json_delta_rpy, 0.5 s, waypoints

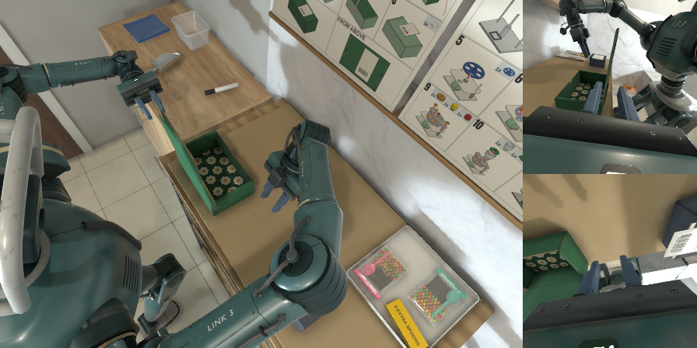R 462 -64 135, -42 4 -91, -8 -100 0, 37. L 370 328 179, -8 -99 -8, -100 8 -5, 28. Base. Camera 215 -308 815, 35 40 -85, 78 -63 2

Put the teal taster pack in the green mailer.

{"right": {"position": {"x": 49.8, "y": -109.5, "z": 0.9}, "rotation": {"roll": -1.3, "pitch": -13.7, "yaw": 0.1}, "grip": 0.50}, "left": {"position": {"x": -4.9, "y": -78.4, "z": -0.5}, "rotation": {"roll": 0.1, "pitch": 0.5, "yaw": -0.1}, "grip": 0.24}, "base": {"forward": 0.0, "left": -0.2, "turn_left": 0.0}}
